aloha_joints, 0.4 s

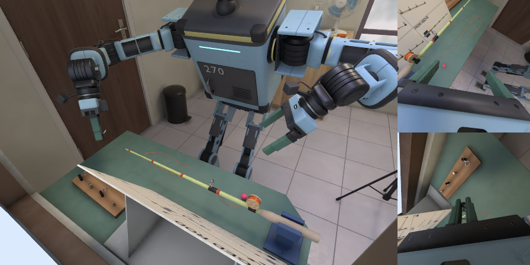R joints 107 45 -74 94 -98 72 83, 613 -200 147, 32 31 -90, -52 -73 -44, 10. L joints 98 90 -68 130 -66 56 -35, 402 281 189, 25 -62 -74, -93 -37 -1, 110. Torso joints 398. Base. Camera 875 386 562, -65 -46 -61, -54 84 -5
[1.713, 1.571, -1.184, 2.271, -1.154, 0.969, -0.609, 1.00, 1.863, 0.785, -1.290, 1.632, -1.712, 1.263, 1.454, 0.09, 0.398, 0.000, 0.000, 0.000]

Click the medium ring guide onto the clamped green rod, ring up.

[1.713, 1.570, -1.184, 2.271, -1.155, 0.969, -0.608, 1.00, 1.793, 0.811, -1.242, 1.600, -1.577, 1.239, 1.594, 0.00, 0.398, 0.000, 0.000, 0.000]
